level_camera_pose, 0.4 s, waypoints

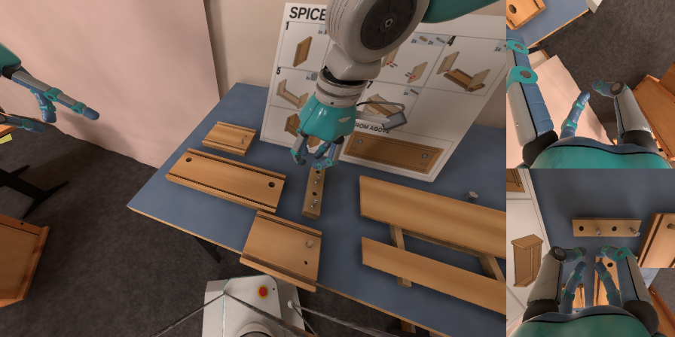R 115 251 225, 0 100 0, -90 0 -43, 22, tips 0 -17 123, 17 0 123, 0 18 123, -17 0 123. L -355 173 237, 0 100 0, -1 0 -100, 10, tips 0 12 124, 96 0 109, 0 -11 123, -93 0 111. Base. Head -5 52. Camera 330, 0 79 62, 100 0 0
R529563306500600500410500457022t500500500i500500500m500500500r500500500 L411543309500600500499500400010t500500500i500500500m500500500r500500500 B500500500 E500500

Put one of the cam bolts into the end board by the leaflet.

R535562301500600499410500457022t500501500i501500500 L411543309500600500499500400011r497500497 E499500
